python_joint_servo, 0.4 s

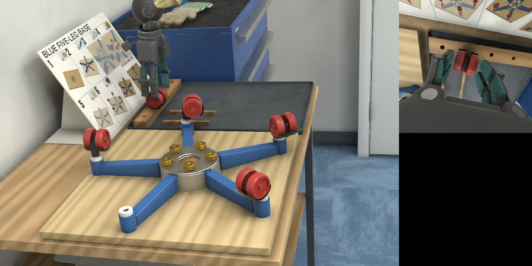R joints 113 40 37 71 -61 -61 -149, 903 -460 96, 5 -4 -100, -24 -97 2, 59. Torso joints 625. Base. Camera 481 1058 657, 18 -89 -42, -98 -15 -10
arm.servo_j([1.973, 0.695, 0.649, 1.246, -1.070, -1.059, -2.608])
arm.gripper.move(0.059)
torso.move(0.625)
base.move(0.000, 0.000, 0.000)

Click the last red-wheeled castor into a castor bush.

arm.servo_j([1.936, 0.694, 0.663, 1.236, -1.086, -1.039, -2.605])
